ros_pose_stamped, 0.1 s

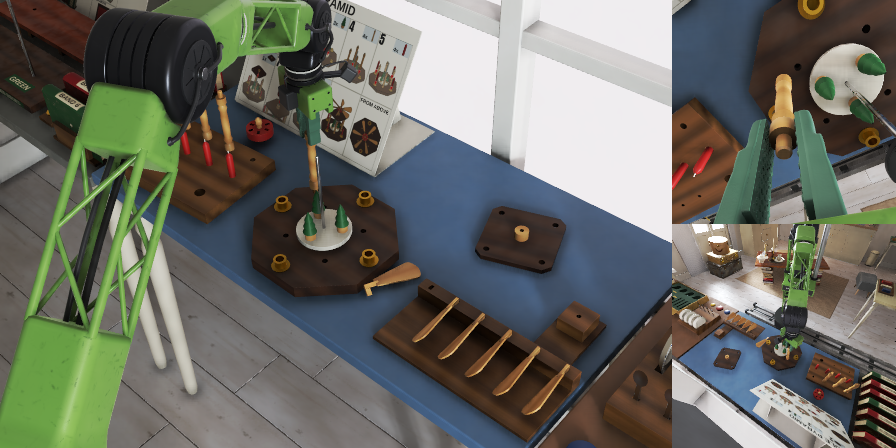R 1017 128 934, 0 0 -100, -52 -85 0, 18. Base. Camera -95 -575 1950, 63 37 -68, 46 -89 -6
pose: {position: {x: 1.0173, y: 0.1278, z: 0.9338}, orientation: {x: -0.963, y: 0.271, z: -0.001, w: 0.001}}
gripper: {position: 0.0182}
base: {forward: 0.0000, left: 0.0000, turn_left: 0.000}

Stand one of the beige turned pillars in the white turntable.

pose: {position: {x: 1.0010, y: 0.0731, z: 0.9348}, orientation: {x: -0.963, y: 0.270, z: -0.001, w: -0.003}}
gripper: {position: 0.0003}
